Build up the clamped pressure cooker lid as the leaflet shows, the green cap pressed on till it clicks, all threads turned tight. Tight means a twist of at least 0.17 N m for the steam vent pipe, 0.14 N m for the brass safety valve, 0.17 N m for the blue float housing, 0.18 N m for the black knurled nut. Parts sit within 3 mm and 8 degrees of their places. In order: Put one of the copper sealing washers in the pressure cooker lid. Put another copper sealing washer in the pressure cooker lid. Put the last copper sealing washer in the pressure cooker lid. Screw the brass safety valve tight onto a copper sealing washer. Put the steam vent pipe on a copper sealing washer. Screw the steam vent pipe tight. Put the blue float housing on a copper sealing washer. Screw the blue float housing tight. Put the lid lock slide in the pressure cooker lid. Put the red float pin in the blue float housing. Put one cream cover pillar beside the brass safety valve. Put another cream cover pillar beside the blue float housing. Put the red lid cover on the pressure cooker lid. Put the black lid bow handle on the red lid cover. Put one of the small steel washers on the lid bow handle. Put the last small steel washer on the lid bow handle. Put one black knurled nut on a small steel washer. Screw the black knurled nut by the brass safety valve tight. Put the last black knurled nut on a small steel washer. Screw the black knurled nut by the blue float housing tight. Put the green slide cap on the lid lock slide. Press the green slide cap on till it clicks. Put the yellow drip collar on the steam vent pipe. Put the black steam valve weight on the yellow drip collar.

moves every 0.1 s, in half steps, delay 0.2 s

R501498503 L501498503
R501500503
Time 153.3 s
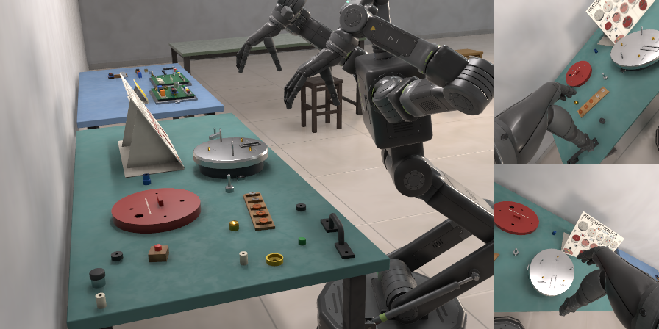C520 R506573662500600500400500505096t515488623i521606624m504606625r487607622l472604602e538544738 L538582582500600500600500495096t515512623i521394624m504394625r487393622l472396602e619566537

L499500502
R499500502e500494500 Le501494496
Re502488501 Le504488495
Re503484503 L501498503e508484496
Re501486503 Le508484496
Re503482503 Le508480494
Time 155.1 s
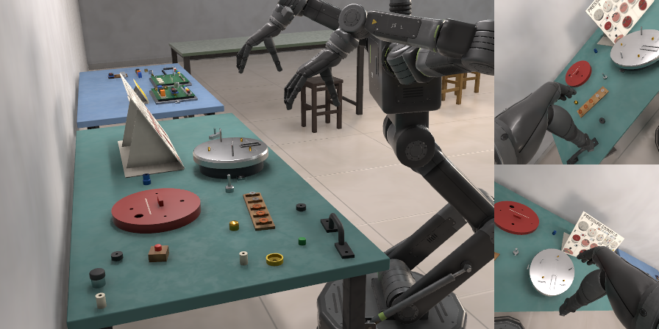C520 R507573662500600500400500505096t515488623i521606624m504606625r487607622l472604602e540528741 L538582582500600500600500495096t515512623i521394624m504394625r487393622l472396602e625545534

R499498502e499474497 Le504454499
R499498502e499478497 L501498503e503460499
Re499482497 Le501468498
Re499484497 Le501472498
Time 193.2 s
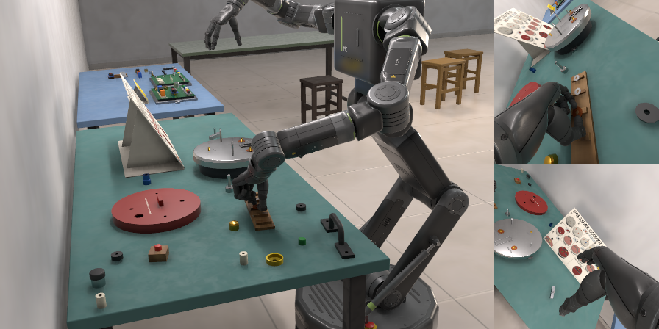C520 R478564740500600500419500441096t515488623i521606624m504606625r487607622l472604602e542546810 L499651575500600500546500411008t517471606i518438608m507457571r490460563l479461557e581582561

Li500505498m500500497r500500497l500499498
L500488500
L500468503m500500497r500499498l500500498
L494444515
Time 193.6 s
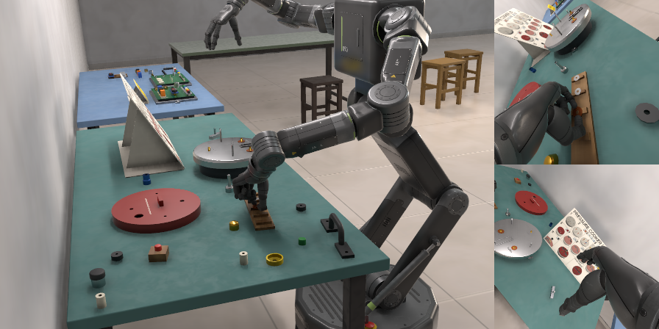C520 R478564740500600500419500441096t515488623i521606624m504606625r487607622l472604602e542546810 L499651576500600500546500411008t518470607i518438608m507457568r490460560l479459554e581582561

L485430536
L473428560m500499499r499499499l500499499
L464436581e469482504
L459450594e456486512
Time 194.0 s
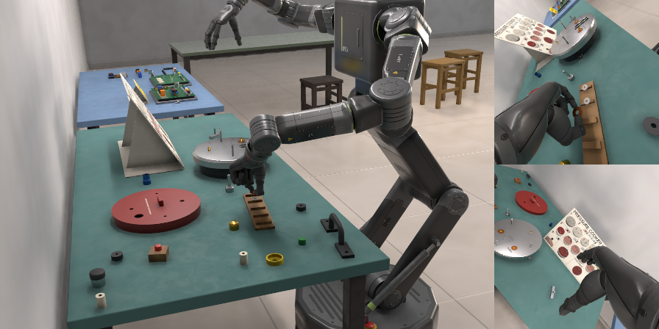C520 R478564740500600500419500441096t515488623i521606624m504606625r487607622l472604602e542546810 L497640580500600500546500411008t518470607i518438608m507457565r490459559l479460553e581579560

L456458602
L456466602
L454470603
L455474606
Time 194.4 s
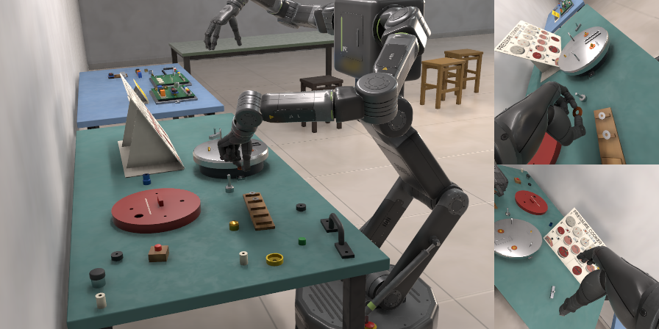C520 R478564740500600500419500441096t515488623i521606624m504606625r487607622l472604602e542546810 L489630599500600500546500411008t518470607i518438608m507456565r490458558l478459552e574577562

L455478606
L456482605
L455484606e435494556
L456488605e436494562
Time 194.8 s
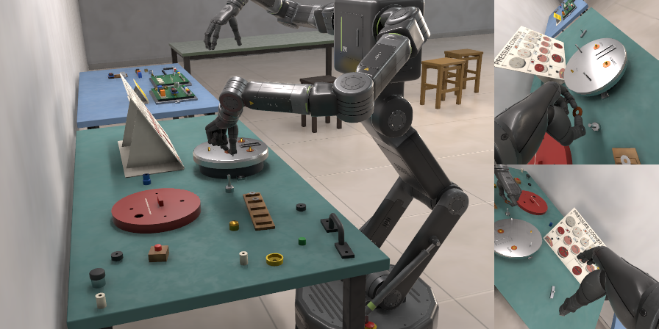C520 R478564740500600500419500441096t515488623i521606624m504606625r487607622l472604602e542546810 L479625621500600500546500411008t518470607i518438608m507456565r490458558l478459552e561577570

L454490603e437492567
L457496603
L459498597
L466504582
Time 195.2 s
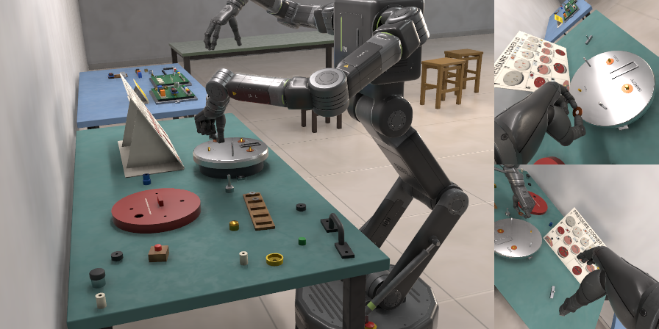C520 R477564740500600500419500441096t515488623i521606624m504606625r487607622l472604602e542546810 L470624642500600500546500411008t518470607i518438608m507456565r490458558l478459552e548576583

L474514561
L485516539
L496508519
hold
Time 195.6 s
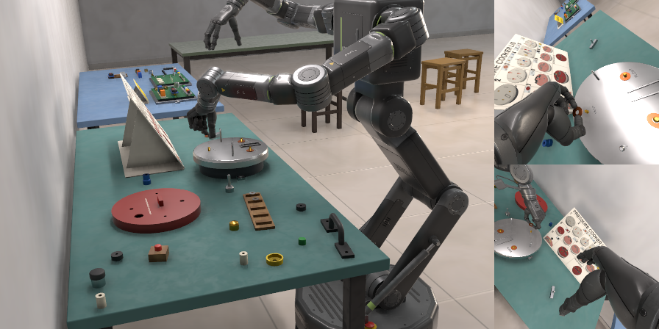C520 R477564740500600500419500441096t515488623i521606624m504606625r487607622l472604602e542546810 L463626658500600500546500411008t518470607i518438608m507456565r490458558l478459552e539576597

L502498497
hold
hold
hold
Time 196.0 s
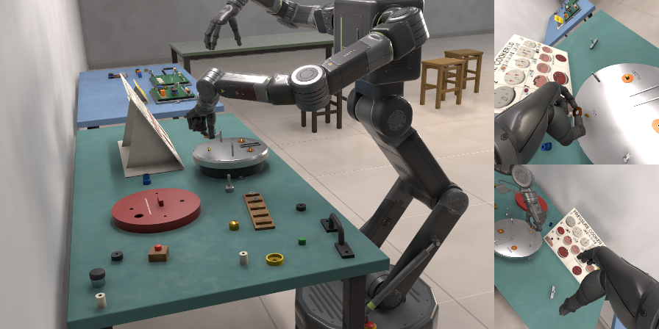C520 R478564740500600500419500441096t515488623i521606624m504606625r487607622l472604602e542546810 L462626659500600500546500411008t518470607i518438608m507456565r490458558l478459552e539577599

L503518500
L503536500
L504544501
L503532500
L503522500
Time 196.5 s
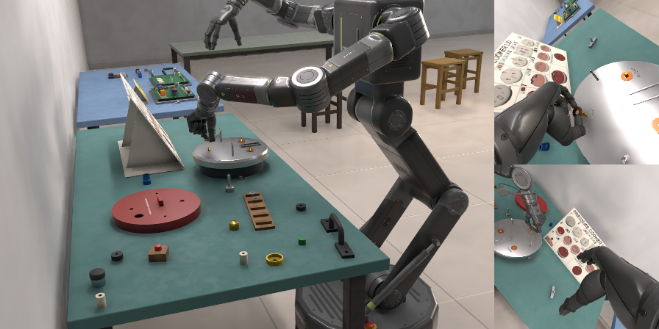C520 R478564740500600500419500441096t515488623i521606624m504606625r487607622l472604602e542546810 L462630659500600500546500411008t518470607i518438608m507456565r490458558l478459552e539579600

L501510498
L503508500
L503506500
hold
